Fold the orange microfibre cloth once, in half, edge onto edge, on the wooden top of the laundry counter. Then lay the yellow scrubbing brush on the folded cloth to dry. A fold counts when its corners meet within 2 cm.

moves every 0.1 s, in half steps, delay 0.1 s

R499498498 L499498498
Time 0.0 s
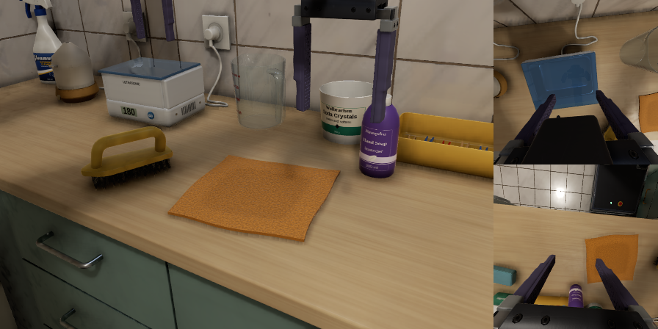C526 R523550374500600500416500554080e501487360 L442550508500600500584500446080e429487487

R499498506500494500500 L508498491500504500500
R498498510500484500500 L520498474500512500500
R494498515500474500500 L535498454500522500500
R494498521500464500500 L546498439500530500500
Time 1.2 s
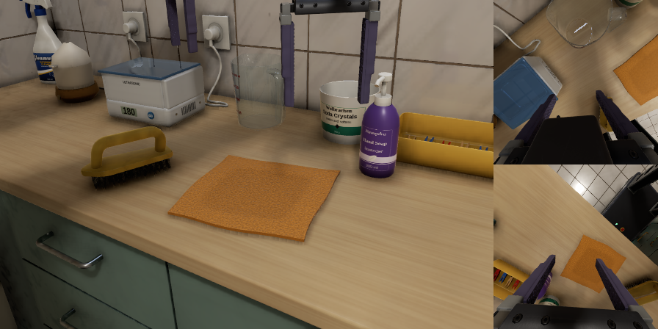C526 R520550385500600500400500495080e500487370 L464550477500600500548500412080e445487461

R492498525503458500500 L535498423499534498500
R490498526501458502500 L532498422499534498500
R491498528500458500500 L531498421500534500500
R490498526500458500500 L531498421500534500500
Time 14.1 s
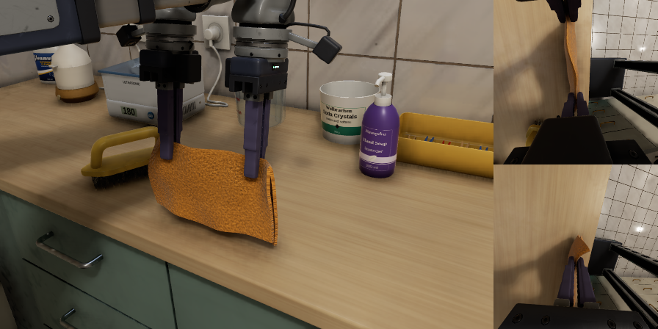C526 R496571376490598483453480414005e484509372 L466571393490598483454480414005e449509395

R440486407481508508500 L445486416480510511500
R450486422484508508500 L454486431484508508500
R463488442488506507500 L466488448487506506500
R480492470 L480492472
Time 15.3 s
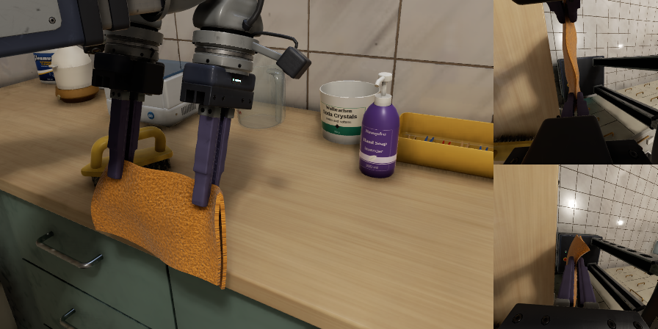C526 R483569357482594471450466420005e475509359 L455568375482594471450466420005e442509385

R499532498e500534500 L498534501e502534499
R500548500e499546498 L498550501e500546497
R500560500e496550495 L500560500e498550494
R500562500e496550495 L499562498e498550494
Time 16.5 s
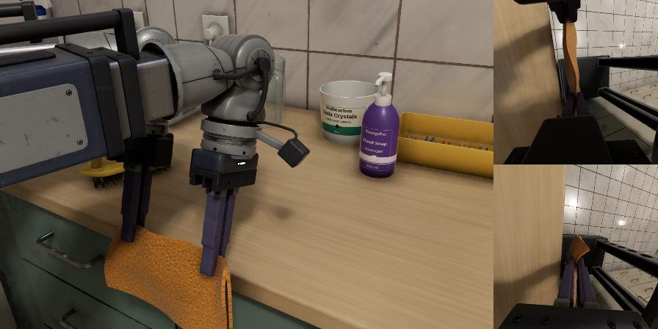C526 R483593357482594471450466420005e475533359 L455592375482594471450466420005e442533385

hold
hold
hold
hold
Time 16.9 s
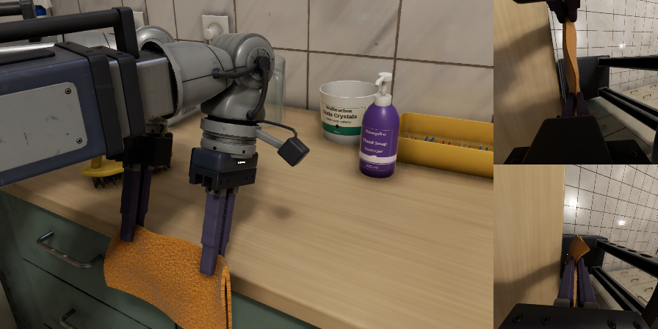C526 R483592357482594471450466420005e475533359 L455592375482594471450466420005e442533385

R510498515497502500500 L511498517498502501500
R519498533 L521498535
R534498555 L534498555
R540498565 L540498565
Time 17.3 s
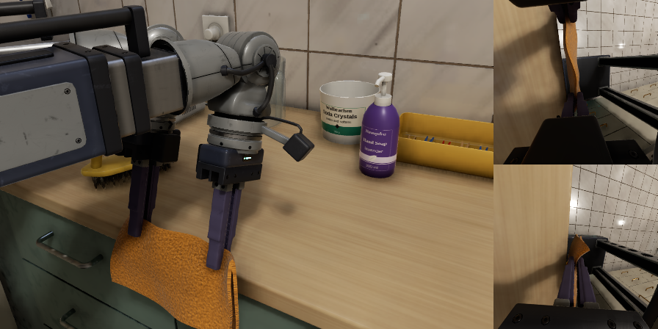C526 R486592361482594471449466421005e477533362 L457592379481594471450465421005e444533388

R545498571 L545498571
R544498573 L544498573
R542498571 L541500570
R539498564 L537500565
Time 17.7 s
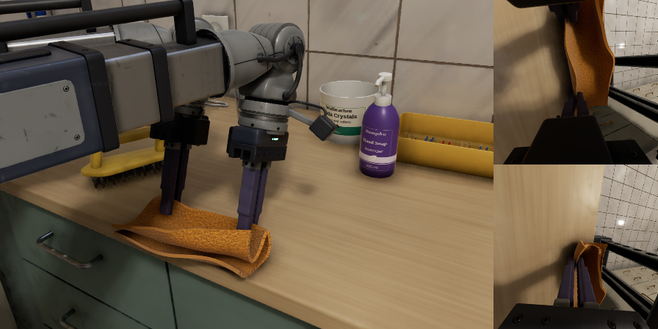C526 R495592375482594470450465421005e487533375 L466592393481594470450465421005e453533400

R533498553 L533498553
R527498543 L525498544
R518498532 L518498532
R512498521 L511498520
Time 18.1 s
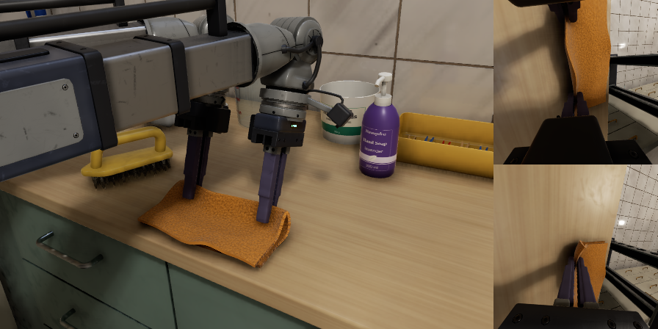C526 R501592385481594470450465421005e494533385 L472592403481594471450465421005e461533409

L506498511
hold
hold
L497498500
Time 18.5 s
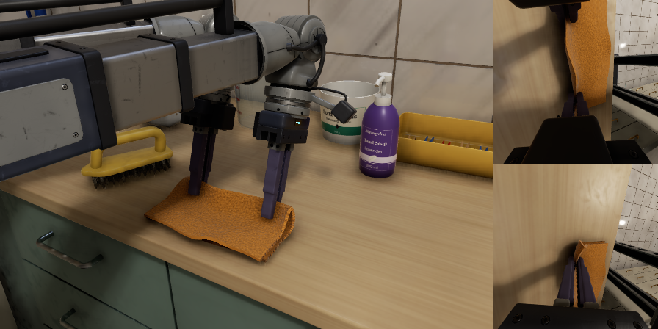C526 R502592386482594470450465421005e495533387 L473592405481594471450465421005e463533412

hold
R500498503500500500531 L498498501500500500531
R501500504502500499500 L500498503
R505500509 L503500507502500499500
R507498512 L506500513
R512498521 L512498521
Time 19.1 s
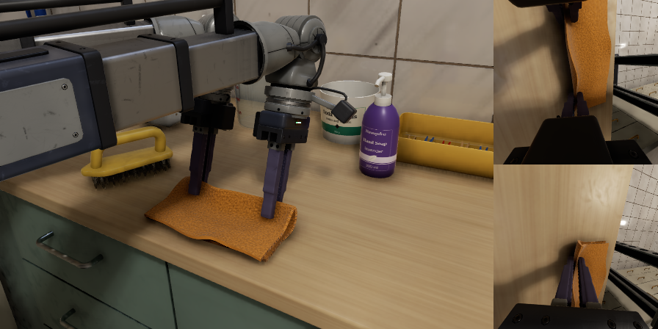C526 R502592387482594471449466421013e496533388 L474592405481594471450466421009e463533412

R519498533 L518498532
R526498541 L524498539
R525498544 L525498544
R523498538 L524498539
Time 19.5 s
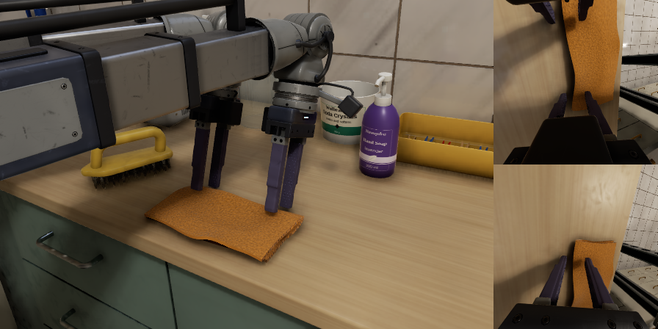C526 R506592393482594471449466421036e500533393 L477592411482594471449466421036e466533417

R518498532 L519498533
R512498521 L512498521
hold
hold
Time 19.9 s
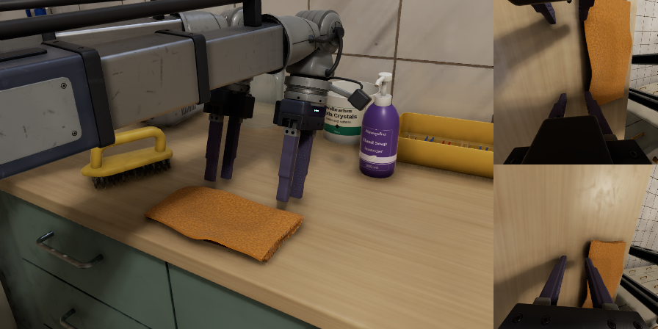C526 R510592399482594471449466421036e504533400 L481592418482594471449466421036e471533423

hold
hold
R500498500
R500494500 L500494500
R500482500e503484500 L500482500e501484502
